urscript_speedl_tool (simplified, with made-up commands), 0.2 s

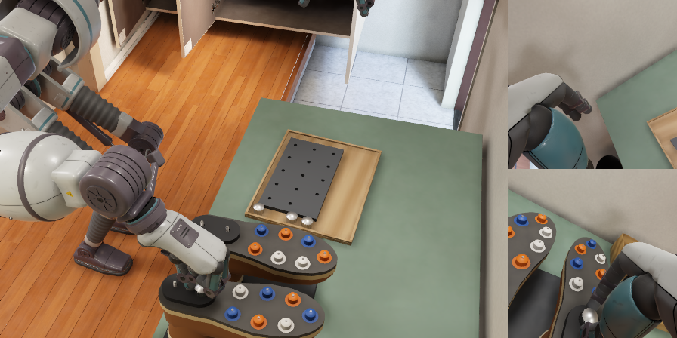R -87 856 617, 1 100 1, 90 0 -44, 9, tips 21 36 153, 24 75 155, 9 55 78. L 187 706 1303, 0 100 0, -97 0 26, 119, tips 22 14 152, 30 -130 154, 6 -130 154. Base. Camera 1052, 0 69 73, 100 0 0

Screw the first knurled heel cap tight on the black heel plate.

right: speedl(in_tool([-0.006, -0.002, 0.001, -0.02, -0.02, 1.57]), a=5)
right: rq_move(255)
right: set_thumb([0.000, 0.000, 0.000])
right: set_index([0.000, 0.000, 0.000])
right: set_middle([0.000, 0.000, 0.000])
left: speedl(in_tool([0.000, 0.000, 0.000, 0.00, 0.00, 0.00]), a=5)
left: rq_move(0)
left: set_thumb([0.000, 0.000, 0.000])
left: set_index([0.000, 0.000, 0.000])
left: set_middle([0.000, 0.000, 0.000])
set_base([0.000, 0.000, 0.00])
